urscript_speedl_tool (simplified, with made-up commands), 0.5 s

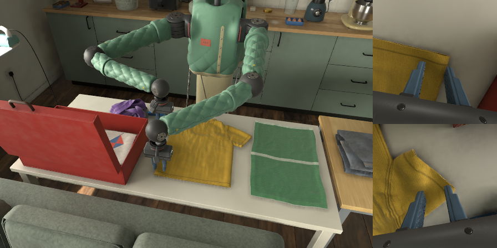R -118 906 1116, 0 100 0, -98 0 21, 31. L -110 905 805, 0 100 -1, -98 0 20, 32. Base. Camera 1739, 0 64 77, 100 -1 0

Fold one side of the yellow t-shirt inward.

right: speedl(in_tool([0.000, 0.001, 0.019, 0.00, 0.00, 0.00]), a=5)
right: rq_move(183)
left: speedl(in_tool([-0.001, 0.000, 0.018, 0.00, 0.00, 0.00]), a=5)
left: rq_move(181)
set_base([0.000, 0.000, 0.000])
